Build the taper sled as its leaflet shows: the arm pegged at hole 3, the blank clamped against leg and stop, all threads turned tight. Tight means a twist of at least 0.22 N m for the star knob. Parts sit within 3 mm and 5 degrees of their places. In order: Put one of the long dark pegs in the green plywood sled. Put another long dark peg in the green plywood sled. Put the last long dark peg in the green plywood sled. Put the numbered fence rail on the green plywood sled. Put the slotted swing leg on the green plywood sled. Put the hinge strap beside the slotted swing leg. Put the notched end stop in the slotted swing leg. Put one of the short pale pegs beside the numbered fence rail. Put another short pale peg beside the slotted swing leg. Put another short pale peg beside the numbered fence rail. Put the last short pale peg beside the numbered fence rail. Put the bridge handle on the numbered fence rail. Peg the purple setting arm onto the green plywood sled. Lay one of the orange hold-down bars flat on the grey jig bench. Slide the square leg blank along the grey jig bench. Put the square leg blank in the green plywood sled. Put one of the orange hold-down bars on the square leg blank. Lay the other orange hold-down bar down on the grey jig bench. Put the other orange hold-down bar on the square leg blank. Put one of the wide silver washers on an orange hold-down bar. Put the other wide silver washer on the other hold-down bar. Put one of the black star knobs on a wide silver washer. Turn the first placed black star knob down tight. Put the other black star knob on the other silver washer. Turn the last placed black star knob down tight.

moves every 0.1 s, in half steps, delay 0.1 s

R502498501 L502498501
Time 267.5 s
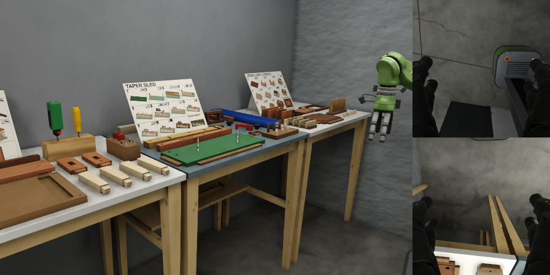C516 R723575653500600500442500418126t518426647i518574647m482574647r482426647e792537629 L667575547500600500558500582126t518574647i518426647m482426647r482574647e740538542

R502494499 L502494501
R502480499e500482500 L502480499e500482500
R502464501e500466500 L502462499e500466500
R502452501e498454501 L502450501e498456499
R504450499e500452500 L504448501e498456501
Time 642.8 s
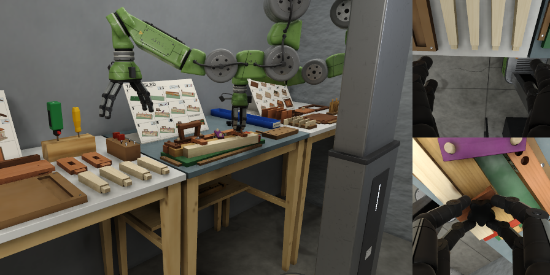C516 R539583604500600500496500600026t518479647i518521646m482513647r482485646e610520573 L443546497500600500572500569126t518574647i518426647m482426647r482574647e515511496

Ri500501500m500501500r500505500
Rm500501500r500505500
Rt500508497i500490497m500488495r500510495
Rt500518493i500475490m500473487r500523487
R504500501500502500500t500526487i500464481m500462476r500534477
R504498501500536500500t500521491i500471486m500468482r500529483
R502498501500578500500t500517493i500476490m500474486r500525487
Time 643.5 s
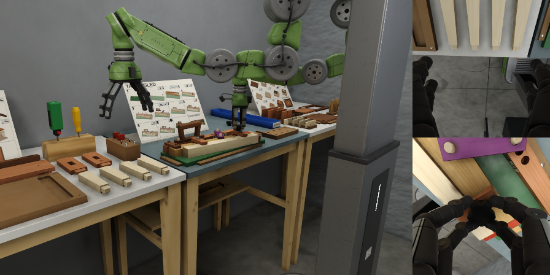C516 R539583604500600500496500600020t519482646i518518645m482511646r482490646e610520573 L443546497500600500572500569126t518574647i518426647m482426647r482574647e515511496

R502498499502600501500t499518493i500475489m500473485r500526486
R502498499502606501500t499520491i500471486m500470482r500530482
R502498501500606500500t499523489i500467483m500466479r500533479
R502498501500604500500t499524488i500466481m500465477r500534478
R502498501500606500500i500467482
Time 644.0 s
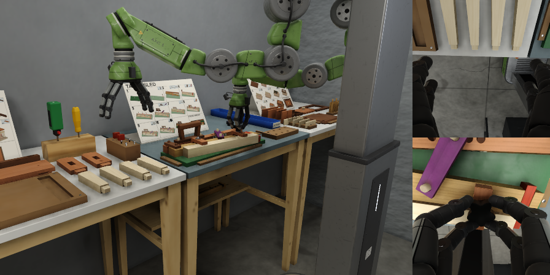C516 R539583604500600500575500566019t519482646i518517645m482510646r482490646e610524573 L443546497500600500572500569126t518574647i518426647m482426647r482574647e515511496

R502498501500606500500t499523489i500468483m500467479r500533479
R504498501500606500500t499518493i500475489m500473485r500526486
R504498501500606500500t499521491i500472486m500469482r500529483
R504498501500606500500t500523489i500469484m500466479r500532480
R504498501500604500500t500525487i500468482m500464476r500533479
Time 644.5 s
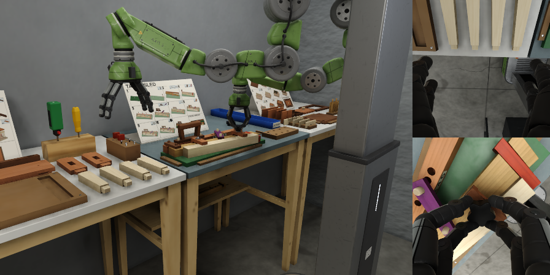C516 R539583604500600500596500473019t518482646i518517645m482511646r482490646e610528573 L443546497500600500572500569126t518574647i518426647m482426647r482574647e515511496

R504498501500582500500m500463476
R502498501500556500500t499524488i500470482r500532479
R501498502500542500500i500470483
R504498501500484500500
R503498503t498513493
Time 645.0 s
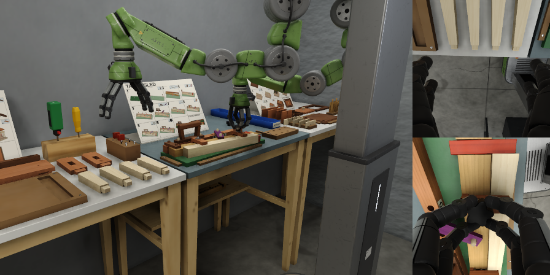C516 R539583604500600500561500421007t520488643i518512644m482511646r482491645e609531573 L443546497500600500572500569126t518574647i518426647m482426647r482574647e515511496

Rt498509496i500472483
hold
hold
R501498502500522500500
R501500502500546500500
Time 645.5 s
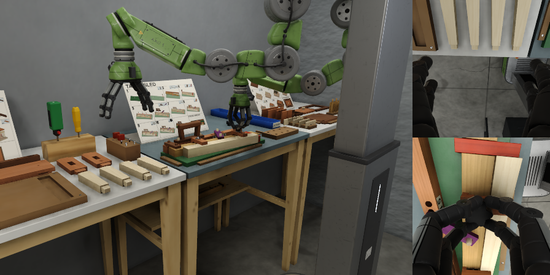C516 R539583604500600500568500427000t520495641i518511644m482509646r482489645e610531573 L443546497500600500572500569126t518574647i518426647m482426647r482574647e515511496

R501500504500554500500
R501498504500554500500
R503498505500536500500
Rt497513492i500476485m500465477
R507500506t497515491r500528481
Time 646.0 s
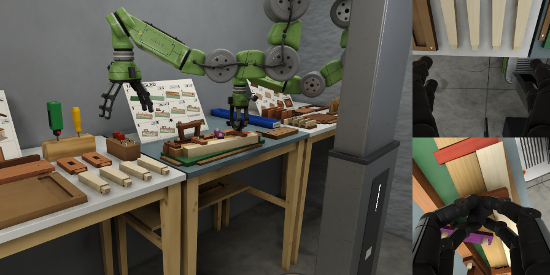C516 R539583603500600500535500406002t521491643i518509643m482509646r482494644e609532573 L443546497500600500572500570126t518574647i518426647m482426647r482574647e515511496

hold
R504498501500500500500
hold
hold
Rm500466477r500527482
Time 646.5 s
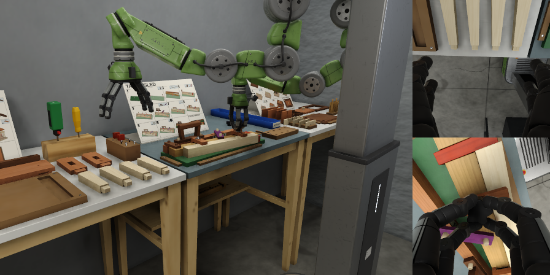C516 R539583603501600500535500406004t522489643i518509643m482509646r482494644e609532573 L443546497500600500572500569126t518574647i518426647m482426647r482574647e515511496

R502498499500500500500
hold
hold
hold
R504498501i501477487m501467480r501525484
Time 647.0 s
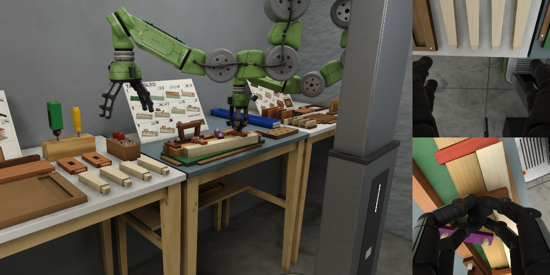C516 R539583603501600501536500407005t522488643i518509643m482509646r482494644e609532573 L443546497500600500572500569126t518574647i518426647m482426647r482574647e515511496

R505500504499498502500t498509496i500489494m500483492r500513493
R507500506499496502500t500501500i500499500m500499500r500501500
R507500506499494502500t500499500i500501500m500501500r500499500
R507500506499494502500t499498500i500501500m500501500r500499500
R507502504500494500500t499497500i500501499m500501499r500498499
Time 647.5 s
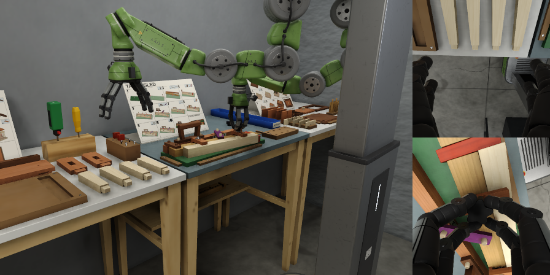C516 R539583603500600500540500408008t523488644i518512644m482512647r482493645e609532573 L443546497500600500572500570126t518574647i518426647m482426647r482574647e515511496

R507500504500494500500t499496500i500502499m500502499r500497499
R507500506500496500500t498488502i500509501m500513500r500485501
R505496505500496500500t497484503i500511503m500515500r500481502
R505478505t497482504i500508503m500510501r500479503
R502458509t497482504i500504502m500503501r500478503
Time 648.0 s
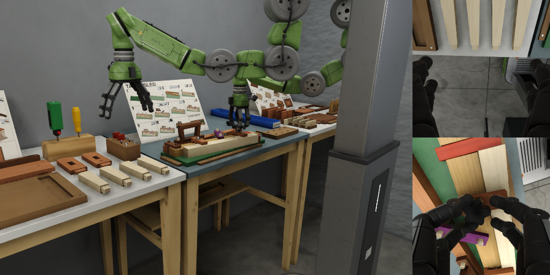C516 R539583603501600499543499410020t521483643i518519645m482521646r482488644e609532573 L443546497500600500572500569126t518574647i518426647m482426647r482574647e515511496

R498446514t497485503i500502501r500481502
R502452509t497498501m500499500r500491501
R506476502t499505499r500503500
Rt500507499r500505500
R503498497t501507499r500505500
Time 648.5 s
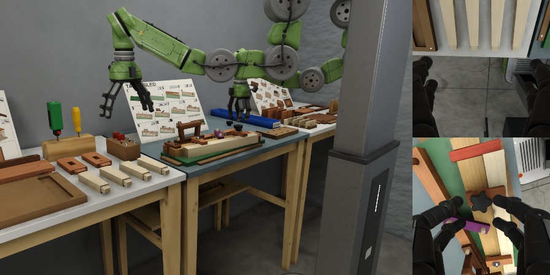C516 R539573605500600500544500410038t518469647i518523647m482524647r482470647e608528574 L443546498500600500572500569126t518574647i518426647m482426647r482574647e515511496

Rt501505500r500505500
Rt500506498i500491497m500490497r500510497
Rt500502500i500501500m500500499r500502500
Ri500502500m500502500
R504500501r500498501
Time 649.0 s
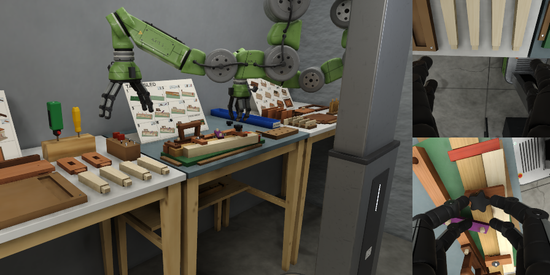C516 R539573604500600500544500410028t518477646i518521646m482520645r482478646e608528574 L443546497500600500572500569126t518574647i518426647m482426647r482574647e515511496

Rm500502501
hold
hold
B503500500
B512500500
B524499500
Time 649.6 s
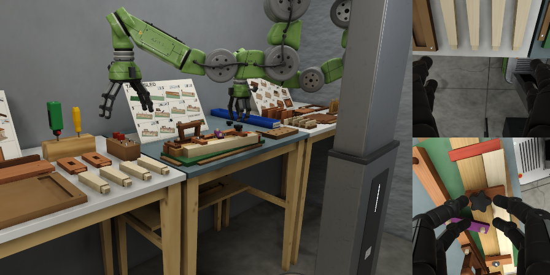C516 R539573604500600500544500410032t518476647i518524646m482524647r482476646e608528574 L443546497500600500572500569126t518574647i518426647m482426647r482574647e515511496

B535499500
B542499500
B545499500
B544499500
B538499500
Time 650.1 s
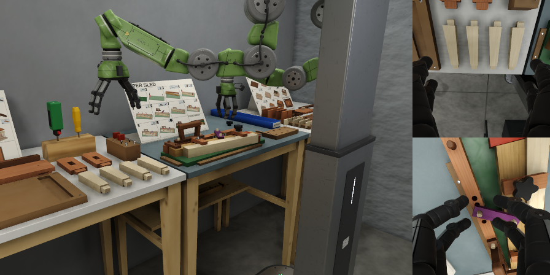C516 R524574621500600500544500410032t518476647i518524646m482524647r482476646e595528588 L427546514501600500572500569126t518574647i518426647m482426647r482574647e502511510

B528499500
B515500500
hold
hold
hold
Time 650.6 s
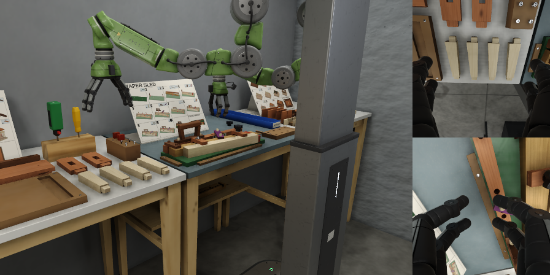C516 R517573628500600500544500410032t518476647i518524646m482524647r482476646e587528597 L421546521500600500572500569126t518574647i518426647m482426647r482574647e494511519

hold
hold
hold
hold
hold
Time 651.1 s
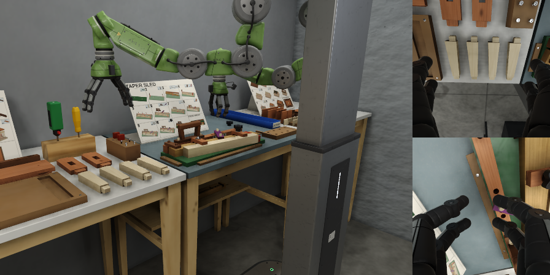C516 R517574628500600500544500410032t518476647i518524646m482524647r482476646e586528598 L421546521501600500572500569126t518574647i518426647m482426647r482574647e493511520

hold
hold
R507504521500504500500t500498500i500502500m500502500r500498500
R512510547500508500500
R519516572500512500500r500498500
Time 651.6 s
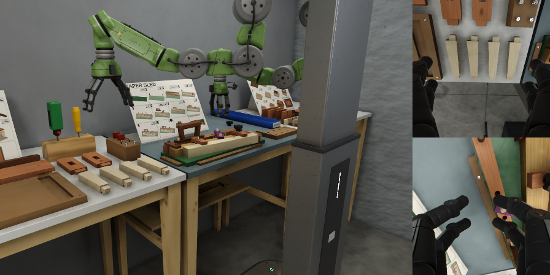C516 R518574630500600500542500409033t518475647i518525646m482525647r482476646e586528598 L421546520500600500572500569126t518574647i518426647m482426647r482574647e493511520

R524520592500516500500
R525522601500518500500
R527522601502518501500
R529522602504518501500
R529522604502518501500
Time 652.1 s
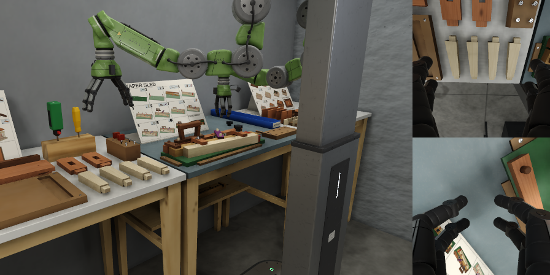C516 R524580656501600499527499404035t518474647i518526646m482526647r482474646e584529607 L421546521500600500572500569126t518574647i518426647m482426647r482574647e493511520

R526522605502518501500
R527522603502518501500
R529522604502518501500
R527522603504518501500
R525522601503518503500
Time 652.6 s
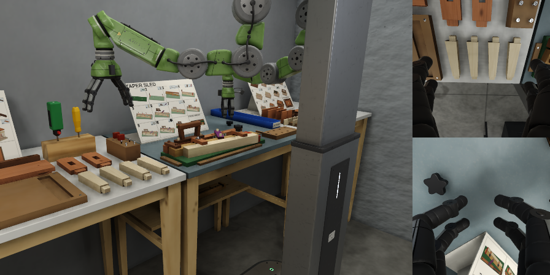C516 R531587685501600499510499401036t518474647i518526646m482526647r482474646e579526624 L421546521500600500572500569126t518574647i518426647m482426647r482574647e493511519

R526522593503516503500
R519524566504512501500
R509524534
R503514511502502501500
R502504501502502501500
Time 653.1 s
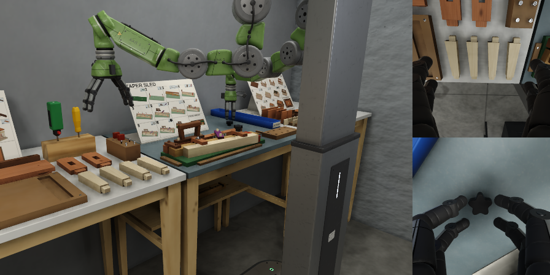C516 R536594703500600499500499400036t518474647i518526646m482526647r482474646e577520638 L421546521500600500572500569126t518574647i518426647m482426647r482574647e493511519

hold
hold
hold
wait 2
R501498498
hold
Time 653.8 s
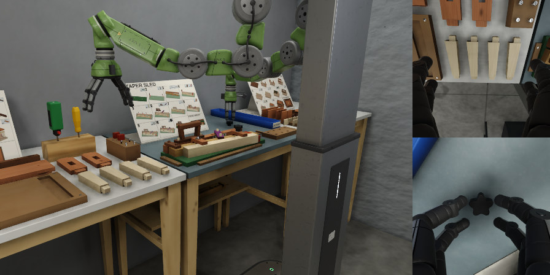C516 R535594703500600500499500400036t518474647i518526646m482526647r482474646e577521638 L421546521500600500572500569126t518574647i518426647m482426647r482574647e493511519

hold
hold
R502514499
R504530501
R503532503
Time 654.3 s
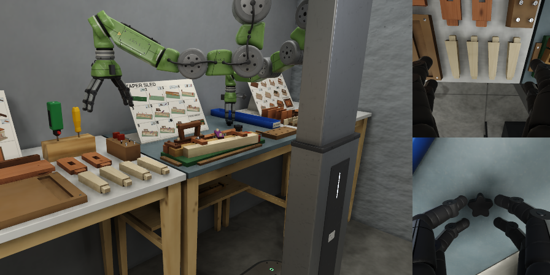C516 R535595703500600500499500400036t518474647i518526646m482526647r482474646e576521639 L421546520500600500572500569126t518574647i518426647m482426647r482574647e493511519

R502526501 L502498501
R502514499
hold
hold
hold
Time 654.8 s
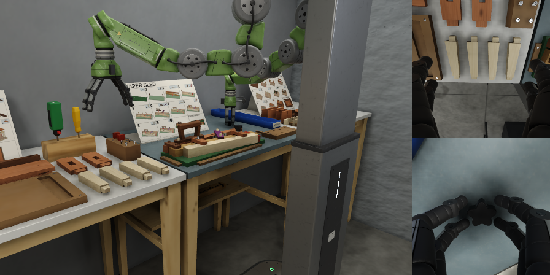C516 R535601704500600500499500400036t518474647i518526646m482526647r482474646e576521640 L421546521500600500572500569126t518574647i518426647m482426647r482574647e493511519

hold
hold
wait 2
Rt500506500i500495500m500494500r500505500
Rt500511500i500489500m500489500r500511500
Rt500512500i500489500m500488500r500512500
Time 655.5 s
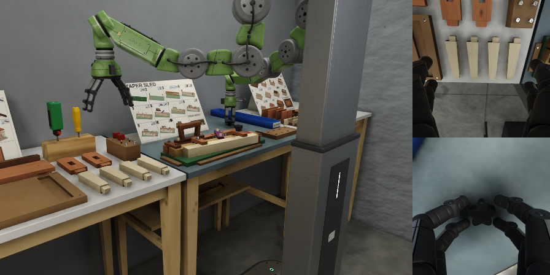C516 R535601704500600500499500400034t518475647i518525646m482525647r482475646e576521640 L421546521500600500572500569126t518574647i518426647m482426647r482574647e493511519

Ri500489500m500489500r500511500
Rt500500499i500498499m500496498r500503498
Rt500503497i500495496m500490495r500508495
Rt500506496i500491495m500485493r500513493
Rm500486494
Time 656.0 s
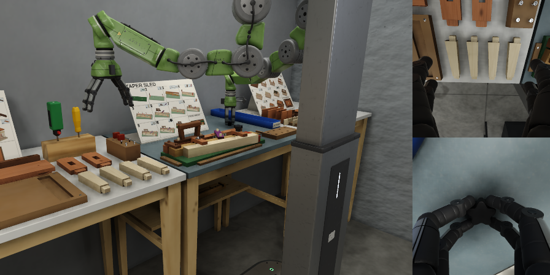C516 R535601703500600500499500400012t519486645i518513645m482518647r482482646e576521640 L421546521500600500572500569126t518574647i518426647m482426647r482574647e493511519

Ri500493497
hold
Ri500494498
hold
hold
R502480499
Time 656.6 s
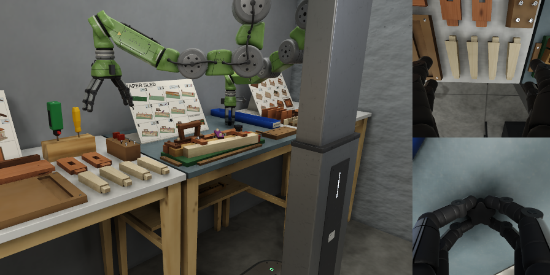C516 R535601703500600500499500400009t519487644i518512644m482517646r482482646e576521640 L421546521500600500572500569126t518574647i518426647m482426647r482574647e493511519

R502464494500498500500
R495462467500484500500
R486466438500466500500
R478468415498454499500
R473470403498446499500
